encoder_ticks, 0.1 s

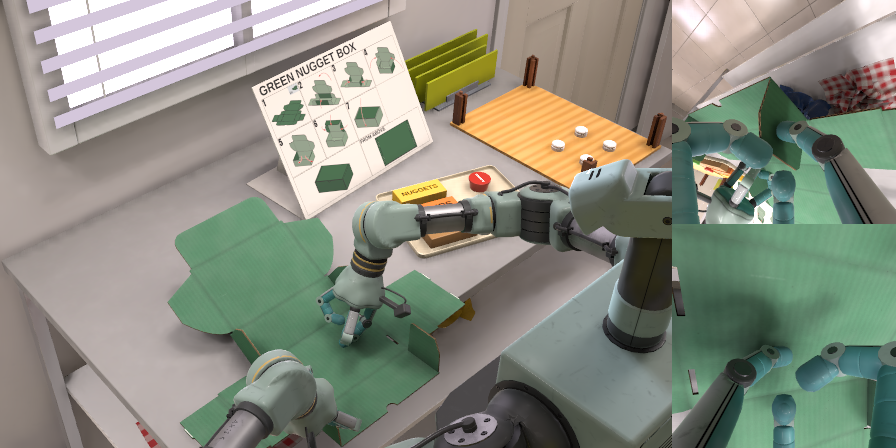R joints 67 23 -77 84 105 -88 13, 536 -28 16, 0 34 -94, 35 88 32, 10, tips 0 0 146, 17 10 109, -16 9 108. L joints 60 55 -77 130 86 -72 0, 406 137 54, 20 -46 -86, 9 89 -46, 10, tips 0 1 147, 16 -10 109, -16 -10 108. Torso joints 411. Base. Camera -269 710 1164, 58 -52 -63, -66 -75 0
2811,2308,1170,3003,3241,1044,2199,10,0,0,146,17,10,109,-16,9,108,2730,2679,1170,3522,3030,1230,2053,10,0,1,147,16,-10,109,-16,-10,108,411,0,0,2048

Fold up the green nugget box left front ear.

2806,2306,1166,2997,3238,1044,2196,22,0,-18,154,17,9,109,-17,9,109,2734,2605,1154,3525,2990,1192,2143,11,0,-2,146,17,-9,109,-16,-10,108,411,0,0,2048
